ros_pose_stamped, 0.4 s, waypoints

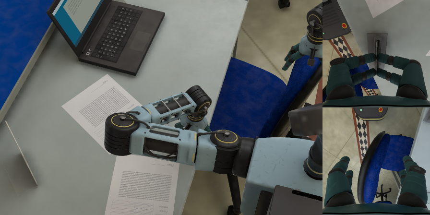R 470 66 295, 0 0 -100, 0 100 0, 112, tips 19 -66 131, 19 66 131, -19 66 131, -19 -66 131. L 287 378 37, 2 6 -100, 29 95 6, 0, tips 19 7 108, 19 -8 108, -19 -7 108, -19 8 109. Camera -646 140 1592, 54 20 -82, 30 -95 -3
right_pose: {position: {x: 0.4703, y: 0.0660, z: 0.2954}, orientation: {x: 0.000, y: -1.000, z: 0.001, w: 0.001}}
right_gripper: {position: 0.1117}
right_thumb: {thumb_x: 0.0186, thumb_y: -0.0658, thumb_z: 0.1312}
right_index: {index_x: 0.0186, index_y: 0.0657, index_z: 0.1312}
right_middle: {middle_x: -0.0186, middle_y: 0.0657, middle_z: 0.1312}
right_ring: {ring_x: -0.0186, ring_y: -0.0657, ring_z: 0.1312}
left_pose: {position: {x: 0.2874, y: 0.3782, z: 0.0372}, orientation: {x: 0.147, y: 0.989, z: 0.032, w: 0.004}}
left_gripper: {position: 0.0000}
left_thumb: {thumb_x: 0.0186, thumb_y: 0.0072, thumb_z: 0.1084}
left_index: {index_x: 0.0186, index_y: -0.0075, index_z: 0.1085}
left_middle: {middle_x: -0.0186, middle_y: -0.0073, middle_z: 0.1084}
left_ring: {ring_x: -0.0186, ring_y: 0.0076, ring_z: 0.1085}

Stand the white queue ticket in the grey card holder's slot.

left_pose: {position: {x: 0.2844, y: 0.3746, z: 0.0711}, orientation: {x: 0.147, y: 0.989, z: 0.032, w: 0.004}}
left_gripper: {position: 0.0536}
left_thumb: {thumb_x: 0.0186, thumb_y: 0.0359, thumb_z: 0.1191}
left_index: {index_x: 0.0186, index_y: -0.0359, index_z: 0.1183}
left_middle: {middle_x: -0.0186, middle_y: -0.0363, middle_z: 0.1187}
left_ring: {ring_x: -0.0186, ring_y: 0.0356, ring_z: 0.1183}
